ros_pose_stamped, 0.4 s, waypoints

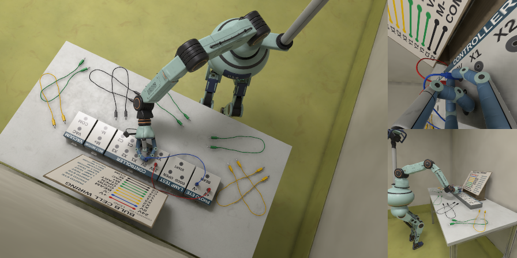R 572 -409 71, 93 17 -32, -33 9 -94, 16, tips 0 27 98, 12 0 143, -9 1 141. Base. Camera 881 -323 1531, -31 8 -95, -9 99 11
pose: {position: {x: 0.5723, y: -0.4086, z: 0.0715}, orientation: {x: -0.583, y: 0.564, z: -0.342, w: 0.474}}
gripper: {position: 0.0159}
thumb: {thumb_x: 0.0000, thumb_y: 0.0266, thumb_z: 0.0979}
index: {index_x: 0.0124, index_y: 0.0000, index_z: 0.1426}
middle: {middle_x: -0.0089, middle_y: 0.0008, middle_z: 0.1415}
base: {forward: 0.0000, left: 0.0000, turn_left: 0.000}

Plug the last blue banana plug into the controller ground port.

pose: {position: {x: 0.5724, y: -0.4084, z: 0.0688}, orientation: {x: -0.583, y: 0.563, z: -0.345, w: 0.473}}
gripper: {position: 0.0253}
thumb: {thumb_x: 0.0000, thumb_y: 0.0270, thumb_z: 0.0994}
index: {index_x: 0.0183, index_y: 0.0039, index_z: 0.1415}
middle: {middle_x: -0.0154, middle_y: 0.0047, middle_z: 0.1410}
base: {forward: -0.0009, left: -0.0003, turn_left: 0.000}
